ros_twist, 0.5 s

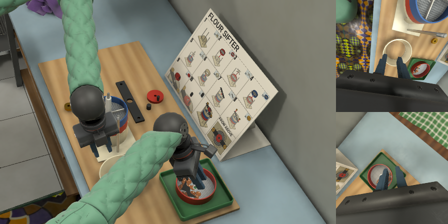R 958 -35 158, 46 -9 -88, -19 -98 0, 20. L 684 55 160, 16 8 -98, 90 40 17, 28. Base. Camera 779 -906 1369, 5 68 -73, 100 0 7

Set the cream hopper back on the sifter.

right_twist: {linear: {x: 0.000, y: -0.001, z: 0.000}, angular: {x: 0.00, y: 0.00, z: 0.00}}
right_gripper: {position: 0.020}
left_twist: {linear: {x: 0.002, y: -0.049, z: -0.129}, angular: {x: 0.04, y: -0.10, z: 0.00}}
left_gripper: {position: 0.028}
cmd_vel: {linear: {x: 0.000, y: 0.000}, angular: {z: 0.000}}
